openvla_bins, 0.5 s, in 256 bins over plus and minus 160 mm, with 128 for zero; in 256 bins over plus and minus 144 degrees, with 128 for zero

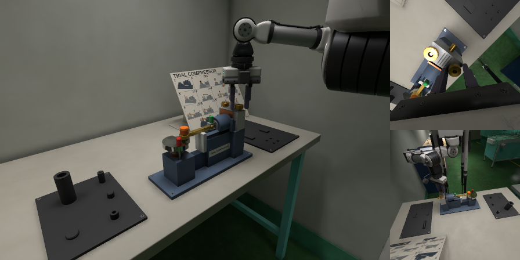R 147 -82 702, 2 93 38, 100 -3 2, 36. Base. Camera 382, -2 -93 -38

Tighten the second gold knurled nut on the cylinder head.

128 128 129 127 80 108 83 128 128 128
